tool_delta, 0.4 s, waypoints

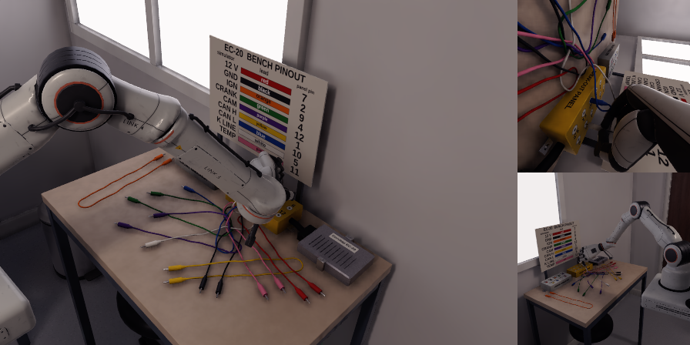R 113 693 934, 66 50 56, -65 0 76, 0, tips 25 55 154, 26 76 156, 9 62 93, -14 58 83, -30 58 75. Base. Camera 778, 4 57 82, 100 -6 0

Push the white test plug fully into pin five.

R500501500500500500501t504525485i505477484m500502497r500502497l500501498
